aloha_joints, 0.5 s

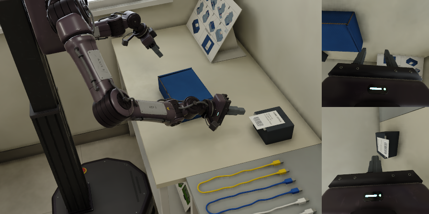R joints 16 52 -61 85 30 -18 -30, 598 -314 150, 94 0 -34, -34 0 -94, 0. L joints -28 -6 -7 123 21 -63 -20, 411 195 156, 50 0 -87, 0 100 0, 54. Torso joints 859. Base. Camera 113 -1299 1099, 14 75 -64, 97 -25 -8
[-0.484, -0.106, -0.130, 2.140, 0.373, -1.107, -0.355, 0.49, 0.285, 0.901, -1.062, 1.486, 0.526, -0.308, -0.521, 0.00, 0.859, 0.000, 0.000, 0.000]

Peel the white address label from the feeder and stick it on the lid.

[-0.482, -0.107, -0.129, 2.139, 0.373, -1.107, -0.355, 0.49, 0.281, 0.867, -1.069, 1.430, 0.538, -0.275, -0.521, 0.24, 0.859, 0.000, 0.000, 0.000]
